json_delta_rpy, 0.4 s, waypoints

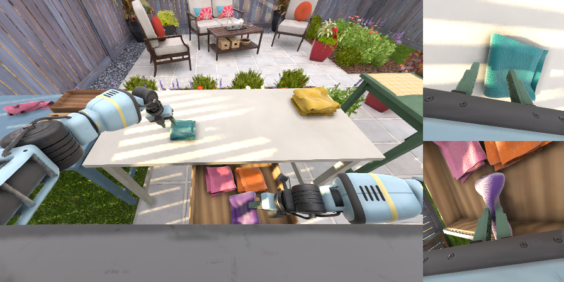R 311 -163 773, 14 49 -86, 1 -87 -50, 9. L 686 216 840, 27 -17 -95, 5 -98 19, 50. Base. Head 0 52. Camera 161 0 1361, 62 0 -78, 0 -100 0

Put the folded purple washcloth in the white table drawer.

{"right": {"position": {"x": 2.9, "y": -37.1, "z": -31.6}, "rotation": {"roll": -6.0, "pitch": -0.2, "yaw": -0.1}, "grip": 0.07}, "left": {"position": {"x": -0.1, "y": 0.0, "z": 0.4}}, "head": {"pan": 0.1, "tilt": 0.0}}
